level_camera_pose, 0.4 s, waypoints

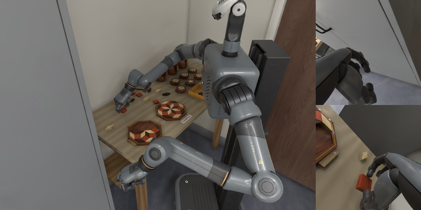R -223 817 1063, -18 98 11, -67 -4 -74, 15, tips 17 24 108, 26 67 109, 6 44 64, -13 42 57. L -108 763 510, 0 100 -1, 99 1 16, 13, tips 17 -26 108, 26 -67 109, 6 -44 74, -13 -40 67. Base. Camera 868, -1 59 80, 100 1 0
R444704516482598511433496426015t500500500i500500500m500500500r500500500 L473691378500600499599501516013t500500500i500500500m500500500r500500500 B500500500

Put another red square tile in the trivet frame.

R458705489484598513425496434001t500508497i499492497r500500501
